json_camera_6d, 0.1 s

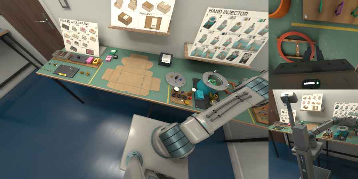R 802 30 710, 0 53 85, -9 84 -53, 19. Base. Camera 635, 0 -53 -85
{"arm": {"position": [0.802, 0.030, 0.710], "rotation": [0.996, 0.075, -0.045, -0.087, 0.844, -0.529], "gripper": 0.019}, "base": [0.000, 0.000, 0.000]}

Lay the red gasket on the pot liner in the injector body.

{"arm": {"position": [0.802, 0.031, 0.711], "rotation": [0.996, 0.074, -0.046, -0.087, 0.844, -0.528], "gripper": 0.019}, "base": [0.000, 0.000, 0.000]}
